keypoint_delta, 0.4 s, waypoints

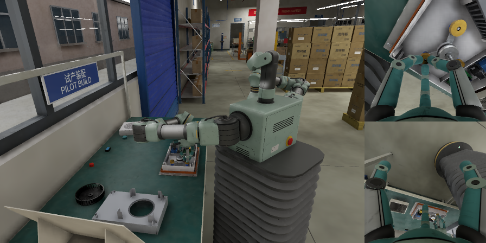R 438 501 1369, -1 100 0, -24 0 -97, 142, tips 0 -82 147, 71 41 146, -71 41 146. L 5 670 1129, 0 100 0, -91 0 42, 11, tips 0 14 147, 12 -7 147, -12 -7 147. Base. Camera 1545, -1 36 93, 100 3 0

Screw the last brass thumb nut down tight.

R500500500t500500500i500500500m500500500 L500508499494500477506500523t500499500i500500500m500500500 B500500500
